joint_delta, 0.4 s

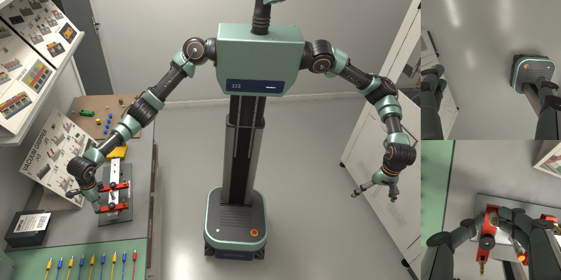R joints 30 40 49 -150 88 -56, 489 -603 105, -5 -5 -100, -86 -51 7, 20, tips 0 -18 145, 12 18 147, -12 19 146. L joints -14 64 100 -118 81 -81, 378 502 138, 0 0 -100, 0 -100 0, 126, tips 0 75 145, 12 -74 147, -12 -74 147. Torso joints 880. Base. Camera 1111 -115 1046, -75 -5 -66, -7 100 1

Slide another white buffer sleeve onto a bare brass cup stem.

R498507520507519531504t500497500i500501499m500500500 L499500500500500500500 B500500500
